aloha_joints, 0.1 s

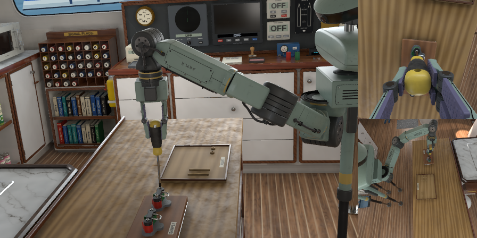R joints -60 116 71 70 70 115 72, 726 189 245, 0 0 -100, -100 1 0, 31. Torso joints 618. Base. Camera 584 1419 685, 6 -95 -31, -100 -4 -7
[-1.053, 2.025, 1.236, 1.220, 1.219, 2.011, 1.258, 0.26, 0.618, 0.000, 0.000, 0.000]

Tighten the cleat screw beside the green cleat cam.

[-1.048, 2.018, 1.235, 1.219, 1.233, 2.018, 1.792, 0.00, 0.618, 0.000, 0.000, 0.000]
